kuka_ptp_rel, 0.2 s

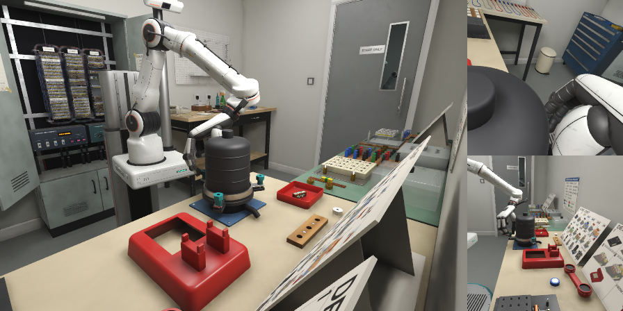R joints -24 15 110 -60 104 134, 490 39 90, 19 -16 -97, -61 -79 1, 25, tips 20 43 176, 34 89 178, 8 89 176, -14 58 80, -32 58 73. Torso joints 465. Base. Camera 1123 -361 361, -74 61 -29, 63 77 1

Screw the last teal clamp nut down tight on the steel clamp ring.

PTP_REL {A1 -0.05, A2 -0.09, A3 0.08, A4 -0.17, A5 -0.13, A6 -0.27}
GRIP(26.9)
SET_thumb({thumb_x 0.8, thumb_y -0.7, thumb_z 0.9})
SET_index({index_x 0.1, index_y 2.1, index_z 0.0})
SET_middle({middle_x -0.2, middle_y 1.1, middle_z 1.0})
SET_ring({ring_x 0.1, ring_y -1.0, ring_z 6.1})
SET_little({little_x -0.2, little_y -2.4, little_z 5.4})
